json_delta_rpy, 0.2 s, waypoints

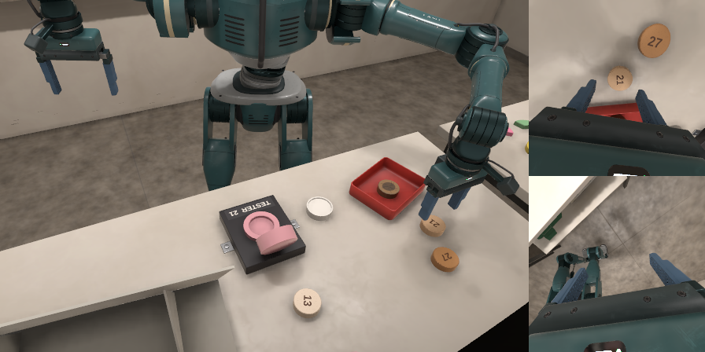R 297 -378 213, 0 0 -100, 0 -100 0, 110. L 494 375 57, 0 0 -100, 39 -92 0, 71. Base. Camera 1014 -24 633, -73 4 -68, 2 100 3

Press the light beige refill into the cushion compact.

{"right": {"position": {"x": -0.1, "y": -0.1, "z": 0.0}}, "left": {"position": {"x": 2.8, "y": 2.2, "z": 0.0}, "rotation": {"roll": 0.3, "pitch": -0.5, "yaw": 0.2}}, "base": {"forward": -0.2, "left": 0.2, "turn_left": 0.0}}
